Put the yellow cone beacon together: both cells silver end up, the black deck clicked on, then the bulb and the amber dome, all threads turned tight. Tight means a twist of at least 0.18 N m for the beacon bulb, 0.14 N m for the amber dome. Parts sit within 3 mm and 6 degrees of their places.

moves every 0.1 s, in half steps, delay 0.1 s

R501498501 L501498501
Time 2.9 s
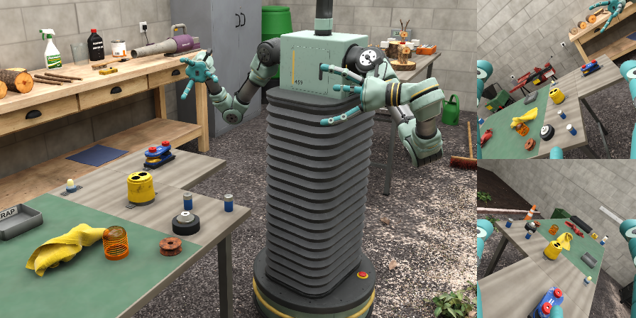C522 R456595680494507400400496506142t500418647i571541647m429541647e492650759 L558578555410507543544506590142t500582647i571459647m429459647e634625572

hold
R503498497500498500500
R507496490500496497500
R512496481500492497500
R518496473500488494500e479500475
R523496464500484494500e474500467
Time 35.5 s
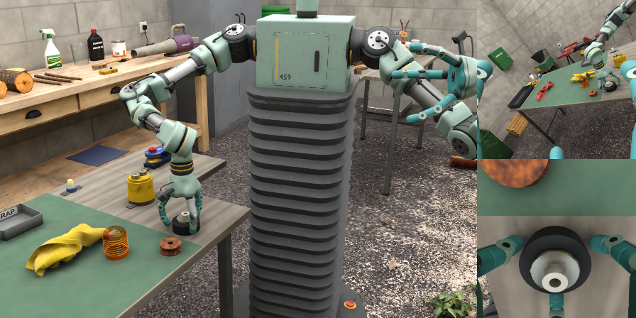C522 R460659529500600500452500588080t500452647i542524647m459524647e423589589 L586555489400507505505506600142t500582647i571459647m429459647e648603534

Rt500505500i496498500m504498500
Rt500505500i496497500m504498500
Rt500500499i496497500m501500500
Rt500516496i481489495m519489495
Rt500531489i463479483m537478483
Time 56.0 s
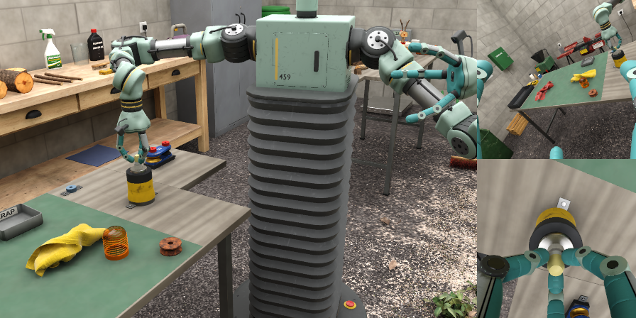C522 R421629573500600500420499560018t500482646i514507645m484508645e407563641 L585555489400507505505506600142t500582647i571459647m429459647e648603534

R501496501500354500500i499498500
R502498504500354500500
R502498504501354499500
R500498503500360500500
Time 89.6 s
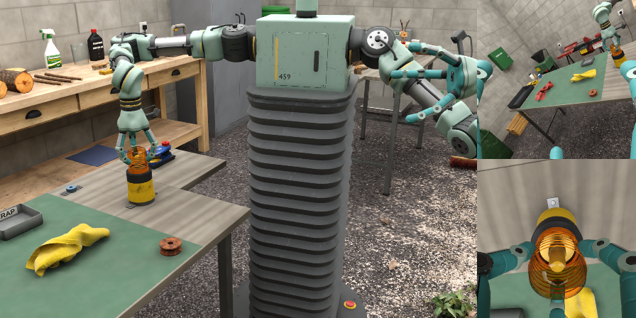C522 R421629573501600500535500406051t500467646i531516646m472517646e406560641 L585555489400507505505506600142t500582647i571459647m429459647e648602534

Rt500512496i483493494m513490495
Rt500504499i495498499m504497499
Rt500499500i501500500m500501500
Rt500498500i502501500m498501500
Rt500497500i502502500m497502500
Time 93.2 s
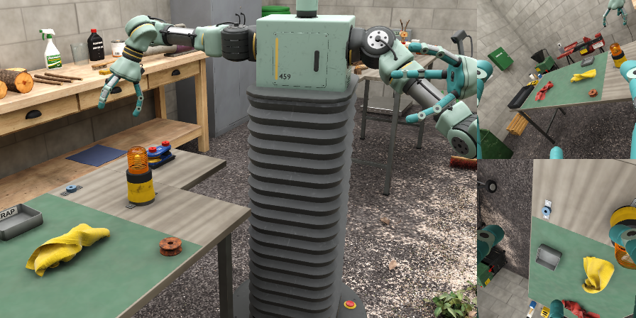C522 R401595598458590486564518425125t500429647i561535647m439535647e418551676 L585555489400507505505506600142t500582647i571459647m429459647e648602534

hold
hold
hold
hold
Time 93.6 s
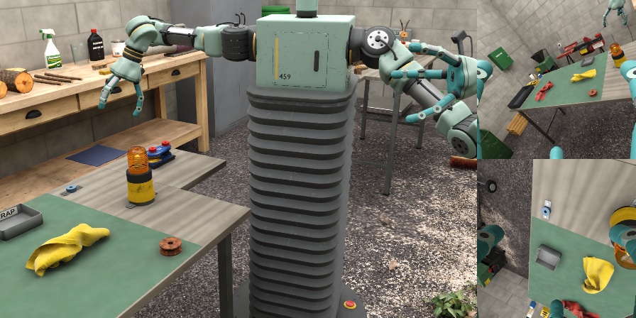C522 R402596598458590486564518425125t500429647i561535647m439535647e418551676 L585555489400507505505506600142t500582647i571459647m429459647e648602534

hold
hold
hold
hold
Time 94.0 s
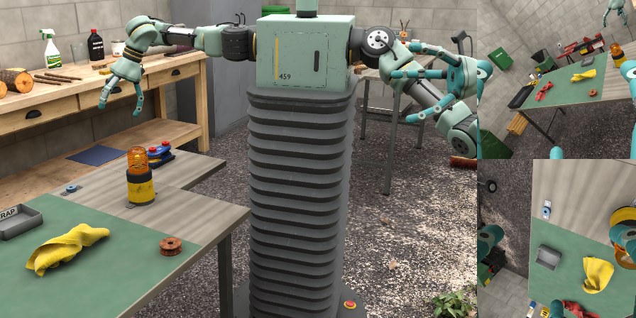C522 R402596599458590486564518425125t500429647i561535647m439535647e418551676 L585555489400507505505506600142t500582647i571459647m429459647e648602534

done
